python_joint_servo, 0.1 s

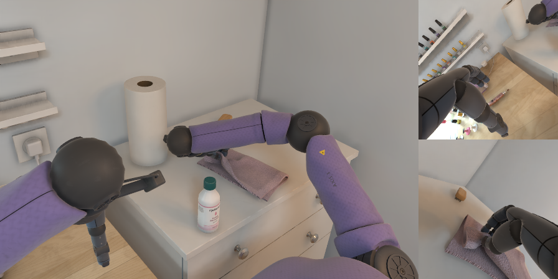R joints 148 22 -128 82 76 -112 127, 706 -330 41, 8 -41 -91, 8 -91 41, 1, tips 16 34 104, 26 51 106, 7 51 106. L joints 154 36 -62 115 105 -115 83, 458 150 224, 0 -1 -100, -100 0 0, 83, tips 17 11 104, 26 -92 107, 7 -92 107. Torso joints 38. Camera 54 277 628, 64 -56 -52, -64 -77 4
right.servo_j([2.591, 0.383, -2.238, 1.429, 1.325, -1.949, 2.223])
right.gripper.move(0.001)
right.move_thumb(0.016, 0.034, 0.104)
right.move_index(0.026, 0.051, 0.106)
right.move_middle(0.007, 0.051, 0.106)
left.servo_j([2.690, 0.634, -1.076, 2.010, 1.824, -2.013, 1.443])
left.gripper.move(0.083)
left.move_thumb(0.017, 0.011, 0.104)
left.move_index(0.026, -0.092, 0.107)
left.move_middle(0.007, -0.092, 0.107)
torso.move(0.038)

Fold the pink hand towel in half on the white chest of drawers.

right.servo_j([2.644, 0.458, -2.210, 1.534, 1.313, -1.893, 2.298])
right.gripper.move(0.000)
right.move_thumb(0.017, 0.040, 0.102)
right.move_index(0.026, 0.045, 0.104)
right.move_middle(0.007, 0.048, 0.105)
left.servo_j([2.687, 0.635, -1.078, 2.012, 1.822, -2.011, 1.443])
